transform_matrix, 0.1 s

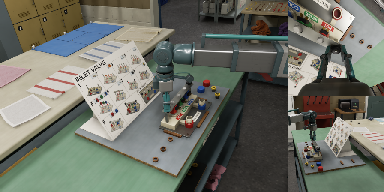R 681 227 130, 0 0 -100, -53 85 0, 27. Camera 288 939 709, 48 -69 -54, -85 -52 -9
matrix: -0.850 -0.526 0.003 0.681 -0.526 0.850 -0.001 0.227 -0.001 -0.002 -1.000 0.130; gripper: 0.027

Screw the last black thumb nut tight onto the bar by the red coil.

matrix: -0.863 -0.505 0.002 0.681 -0.505 0.863 -0.001 0.227 -0.001 -0.001 -1.000 0.128; gripper: 0.017
